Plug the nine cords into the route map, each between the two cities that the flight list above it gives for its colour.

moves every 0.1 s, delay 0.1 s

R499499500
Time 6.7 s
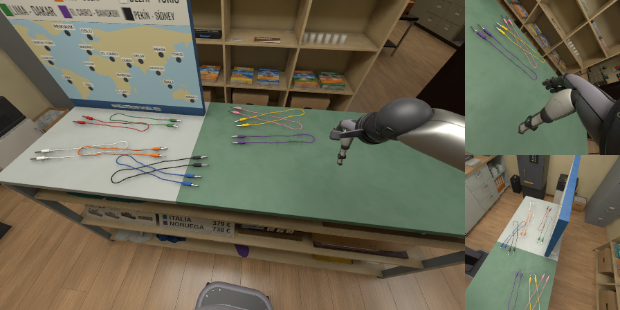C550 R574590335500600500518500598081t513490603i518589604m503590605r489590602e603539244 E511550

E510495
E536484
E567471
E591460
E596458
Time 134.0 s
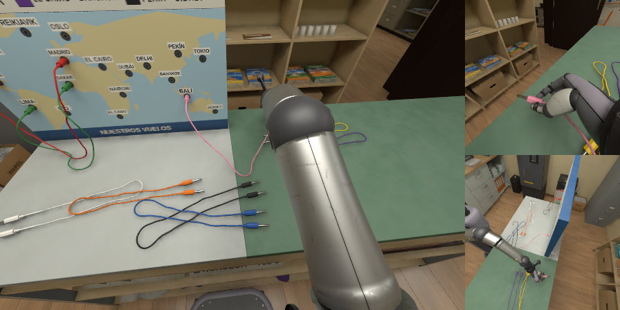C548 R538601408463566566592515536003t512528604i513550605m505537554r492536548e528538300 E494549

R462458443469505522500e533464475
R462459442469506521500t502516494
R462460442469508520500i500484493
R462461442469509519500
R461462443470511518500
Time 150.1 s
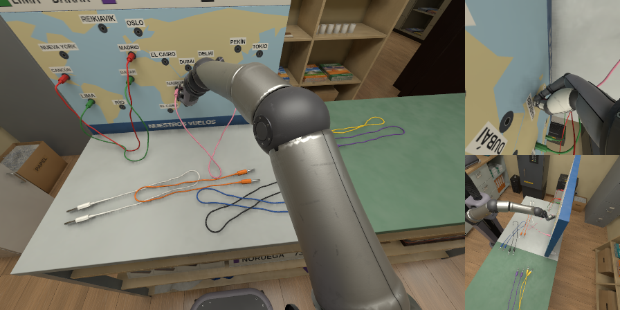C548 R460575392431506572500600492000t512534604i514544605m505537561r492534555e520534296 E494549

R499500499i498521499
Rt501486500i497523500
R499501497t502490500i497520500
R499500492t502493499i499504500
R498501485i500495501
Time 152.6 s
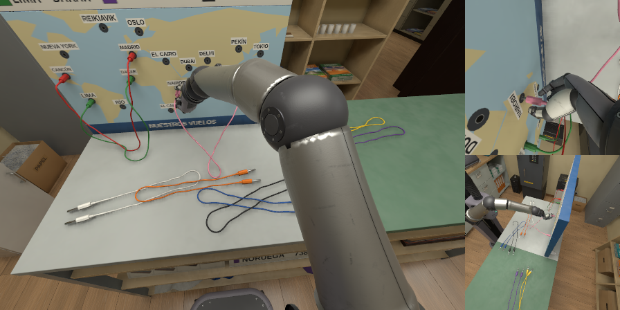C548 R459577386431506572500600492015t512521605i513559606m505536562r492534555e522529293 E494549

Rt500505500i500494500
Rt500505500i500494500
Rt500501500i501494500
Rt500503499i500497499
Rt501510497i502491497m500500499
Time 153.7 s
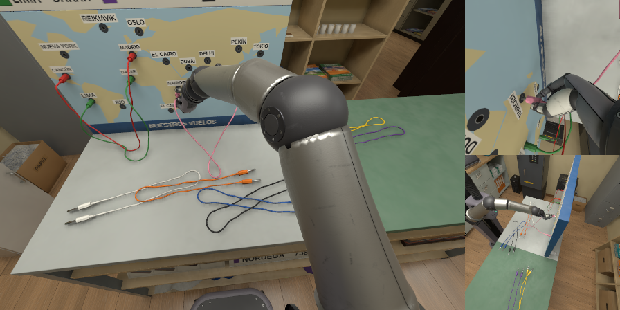C548 R459577386431506572500600492003t512528605i514549606m505537559r492534552e522529293 E494549

hold
Rm500500497r500500498
hold
R500499500t503527489i504475488m500501498r500501498
R500499501t504535482i506467481
Rt505535481i507467480m500501499
Rr500501499
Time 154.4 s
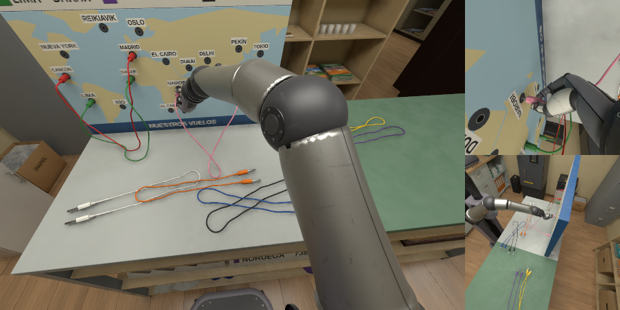C548 R459577386431506572500600492002t512529605i513549606m505538554r492535548e522529293 E494549

R499499503
R499498506
R499497510
R499497513
R499496516
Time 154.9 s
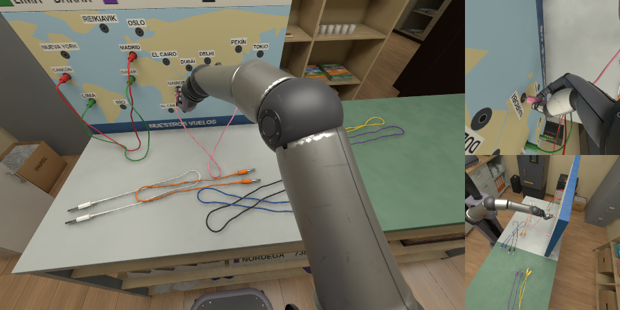C548 R459576387431506572500600492002t511530604i513550606m505538553r492536548e522531294 E494549

R498496518
R498496518
hold
hold
hold
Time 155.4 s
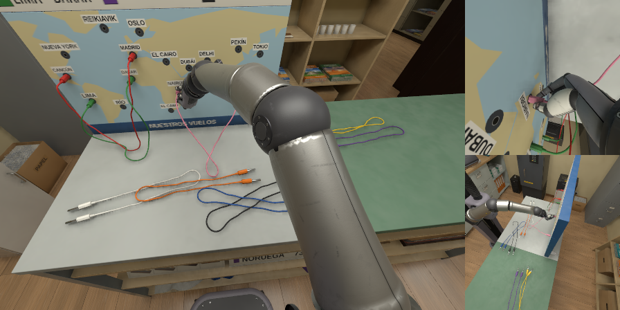C548 R459576391431507572501600491001t509532603i513552606m505538553r492536548e520534296 E494549

hold
R499498503
R499499499
R499499496e506493497
R500500494t507531484
Rt505523490i505473487m500500501r500500501
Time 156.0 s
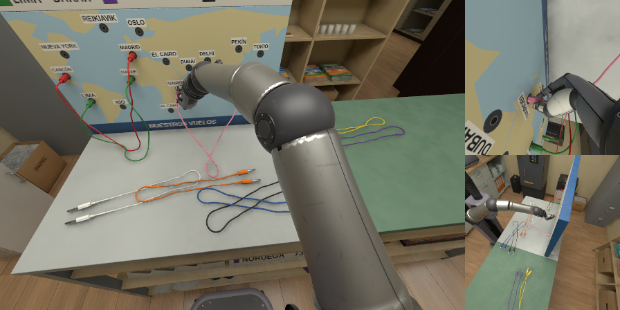C548 R459576390431506572500600491001t510531604i513551606m505538553r492536548e521533295 E494549

Rt503506498i502491496m500500503r500499504
Rt502493500i500504499m500497506
Rt502491500i499507499m500499507r500499505
Rt502491500i499507500r500499506
Rt501495500m500501503r500499507
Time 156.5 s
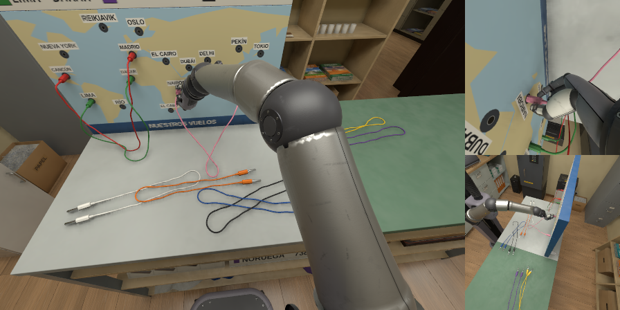C548 R459576389431506572500600492010t513524604i513555605m505536560r492534552e522532294 E494549

Rt500499500i500501500m500500502
Ri500499500
hold
hold
R503499494t500499500i500501500r499500499
R507499489
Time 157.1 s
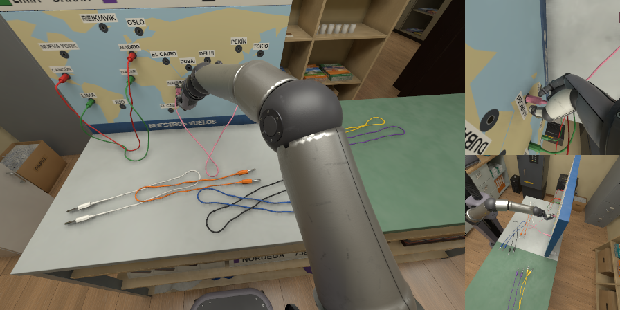C548 R459576388431506572500600492013t513521604i513558605m505536562r492533558e522531294 E494549

R514498479
R520497469501497499500r500500498
R525498455505490495500
R527500444510481491500
R528502438514474488500
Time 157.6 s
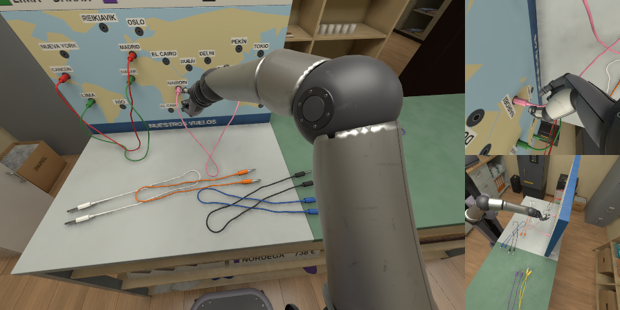C548 R466576378428506569503600495015t513520604i513559605m505536562r491534556e530524290 E494549

R529504436516469487500
R532506441518467487500
R535507448519466487500
R539509460521468487500
R540509472521471488500
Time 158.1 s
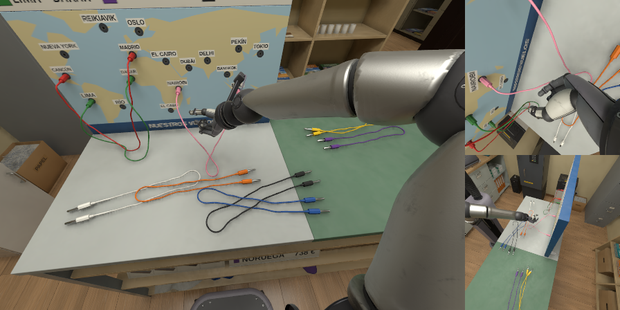C548 R478578355407508536517596521015t513520604i513559605m505536562r491534556e555518283 E494549

R537509484519476490500
R531508492516481492500
R520506497510487495500
hold
R503501499502497499500
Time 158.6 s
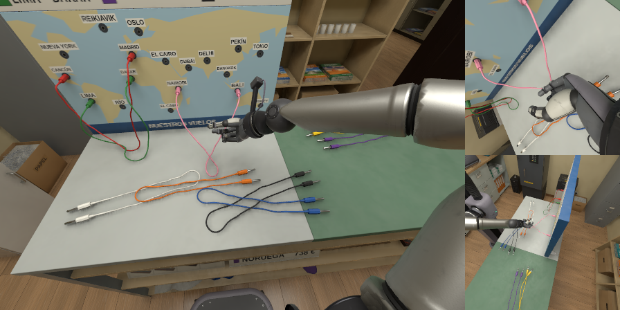C548 R490581348402514511518586547015t513520604i513559605m505536562r491534556e574525281 E494549

hold
hold
hold
B500499500
B500493500
B500481500
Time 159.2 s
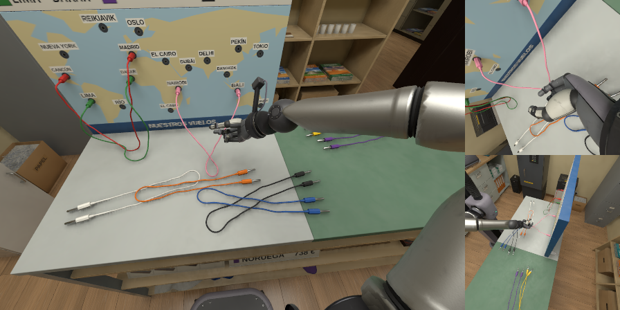C548 R491582348402514510517586548015t513520604i513559605m505536562r491534556e576526281 E494549

B499468500
B499456500
B499446500
B499439500
B499437500
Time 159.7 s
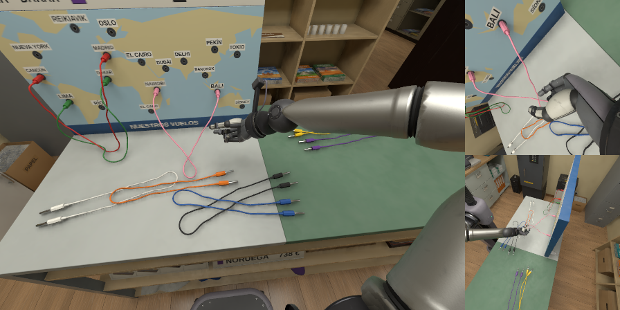C548 R491582348402514510517586548015t513520604i513559605m505536562r491534556e573526281 E494549

B499437500
B499440500
B499446500
B500455499
B500467499
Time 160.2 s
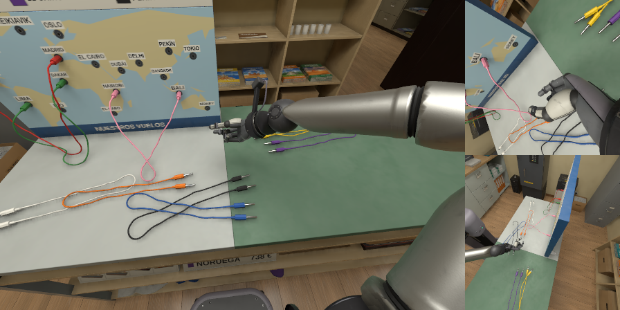C548 R491582348401514510517586548015t513520604i513559605m505536562r491534556e572526281 E494549

B500480500
hold
hold
hold
hold
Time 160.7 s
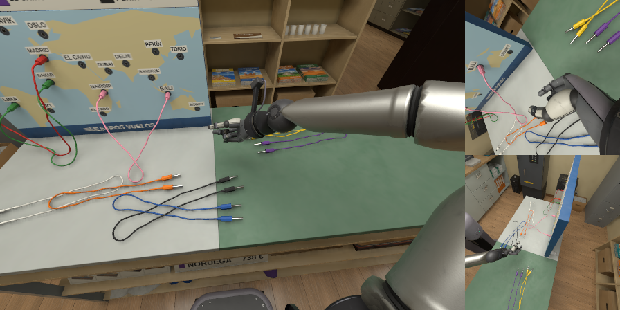C548 R491582348402514510517586548015t513520604i513559605m505536562r491534556e576526281 E494549

hold
hold
hold
R504500503504497497500
R511500508509493495500
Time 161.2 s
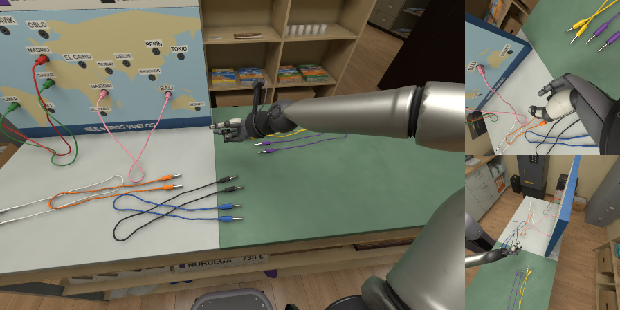C548 R491582348402514510517586548015t513520604i513559605m505536562r491534556e576526281 E494549

R522501516516487491500
R530502523522483489500
R540504530526479486500
R546506535529478485500
R551509537530477484500
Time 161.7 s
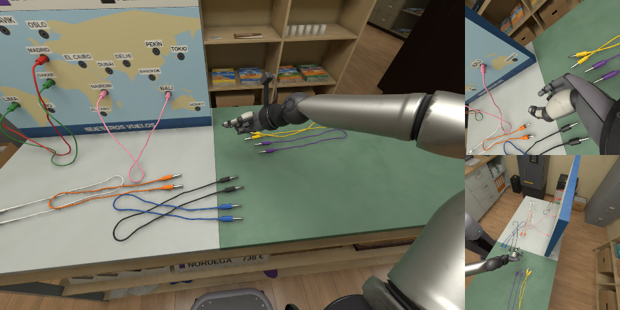C548 R501583356404527495515569571015t513520604i513559605m505536562r491534556e581532282 E494549

R553511539531477483500
R553515538531477483500
R552519537531476483500
R549525535530476483500
R544530533530477484500
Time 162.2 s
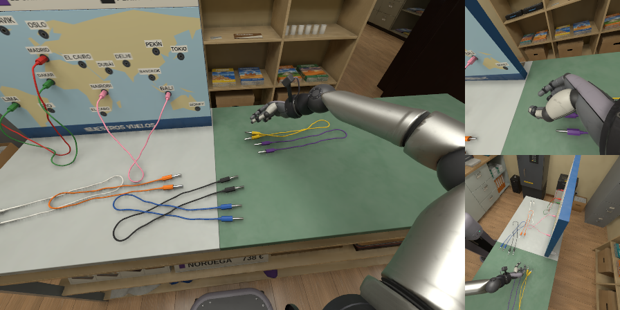C548 R522589370417552482499532595015t513520604i513559605m505536562r491534556e588547287 E494549

R534535527528479485500
R524537520525482487500
R513535512517487491500
R505530506
R500520502504497497500
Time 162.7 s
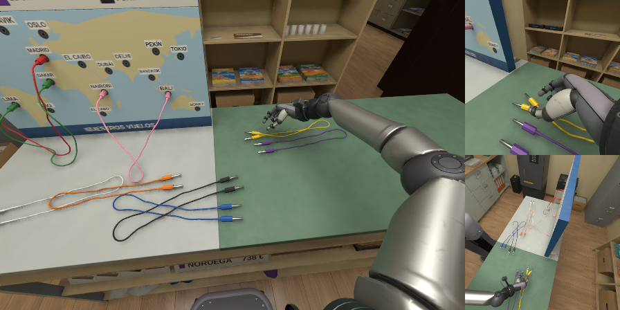C548 R534602379431570483479503598015t513520604i513559605m505536562r491534556e587560292 E494549

R499510500502499499500
R499503499
hold
hold
hold
hold
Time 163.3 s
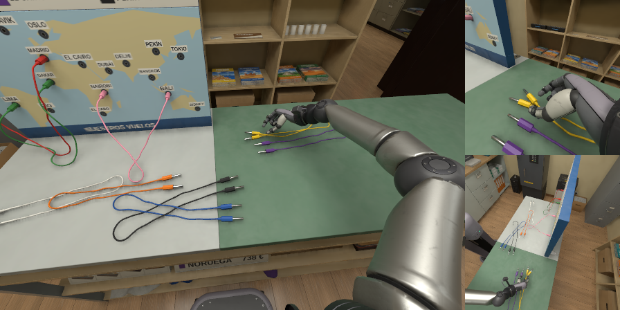C548 R534607380433572484476500597015t513520604i513559605m505536562r491534556e586563293 E494549

hold
R498499499
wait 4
R494500501500506499500t500502500i500498500
R489501504500512499500t500507499i500493499m500500499r501500499
R483502506500517499500t500502500i500497500m499500500r501500500
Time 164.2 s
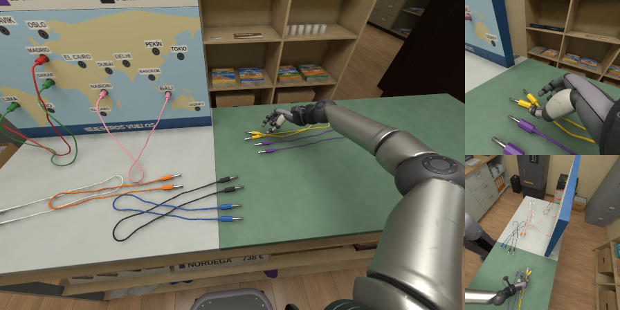C548 R533607380433573485479500598014t513521604i513558605m505536562r491534556e586563293 E494549

R479503508500520499500t500508498i501492498m500500499r500500499
R476504509500522499500t500498501i500502501m500500501r500500501
R476504509500522499500
R478503508501521499500i499505501
R483503506501519499500
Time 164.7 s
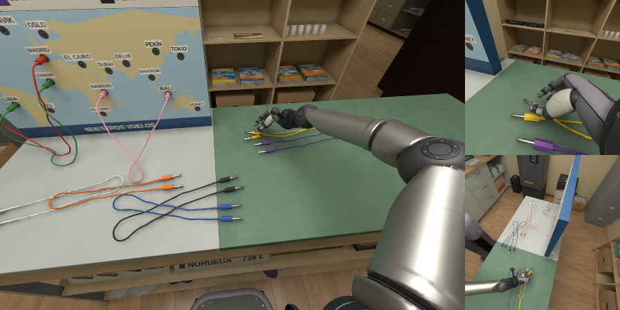C548 R525609384432573503506501600010t513523605i513555606m505536563r492533556e582554294 E494549

R489506504501516499500
R495510502500512499500
R498514501
R499515500
R499515500
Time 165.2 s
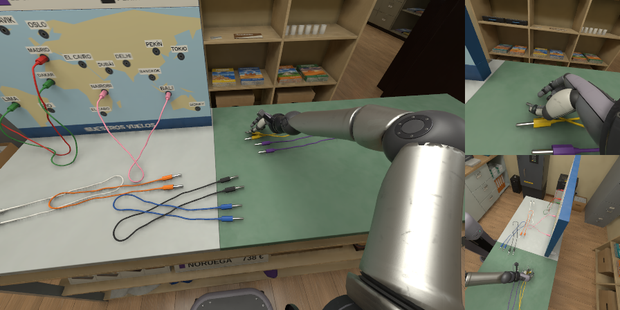C548 R522613386435574515523500597012t513522605i513557605m505536563r492534556e571544297 E494549

R500512499
R502508498
R506504497
R510502496
R513501496
